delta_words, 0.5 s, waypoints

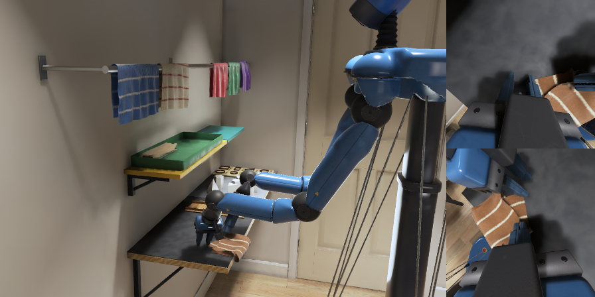R 27 664 1476, -38 85 -37, -64 5 77, 2. L -66 688 1422, -22 89 40, 95 10 30, 28. Base. Camera 1468, 0 22 98, 100 -2 0

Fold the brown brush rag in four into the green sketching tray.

R left 1 tipaway 0 close 2 L left 8 down 3 near 18 ccw 8 close 1 B499500500
